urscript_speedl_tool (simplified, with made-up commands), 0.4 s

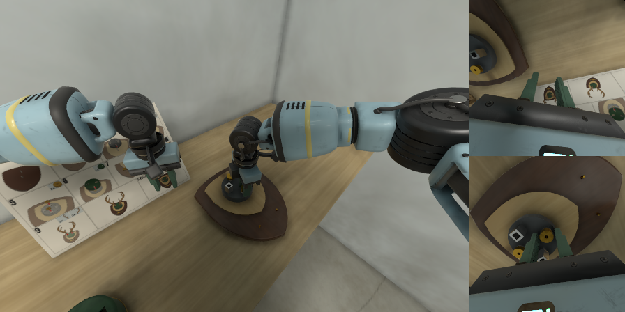R 32 439 334, 1 100 0, 32 0 -95, 32. L -187 365 290, 0 100 0, -97 1 -24, 34. Base. Head 0 42. Camera 1368, 0 67 74, 100 0 0

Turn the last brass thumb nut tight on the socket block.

right: speedl(in_tool([0.001, 0.007, 0.000, 0.00, -0.01, -2.08]), a=5)
right: rq_move(182)
left: speedl(in_tool([0.000, 0.000, 0.000, 0.00, 0.00, 0.00]), a=5)
left: rq_move(177)
set_base([0.000, 0.000, 0.000])
set_head([0.00, 0.00])
